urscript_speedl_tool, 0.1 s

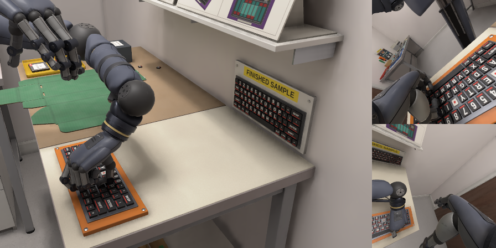R -220 172 516, 0 100 0, 95 0 -32, 96, tips 15 -12 123, 21 106 124, 4 106 125, -13 107 122, -28 104 102. L -202 471 579, -1 99 -11, 89 6 45, 13, tips 17 -27 104, 17 -67 107, 6 -43 73, -10 -40 65, -21 -39 59. Base. Camera 485, 0 47 88, 100 0 0

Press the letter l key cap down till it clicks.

speedl(in_tool([0.000, 0.000, 0.000, 0.00, 0.00, 0.00]), a=5) # right
rq_move(0) # right
set_thumb([0.000, 0.000, 0.000]) # right
set_index([0.000, 0.000, 0.000]) # right
set_middle([0.000, 0.000, 0.000]) # right
set_ring([0.000, 0.000, 0.000]) # right
set_little([0.000, 0.000, 0.000]) # right
speedl(in_tool([0.002, -0.008, -0.070, 0.00, 0.00, 0.00]), a=5) # left
rq_move(228) # left
set_thumb([0.000, 0.000, 0.000]) # left
set_index([0.000, 0.000, 0.000]) # left
set_middle([0.000, 0.000, -0.011]) # left
set_ring([0.000, 0.000, -0.010]) # left
set_little([0.000, 0.000, 0.000]) # left
set_base([0.000, 0.000, 0.00])
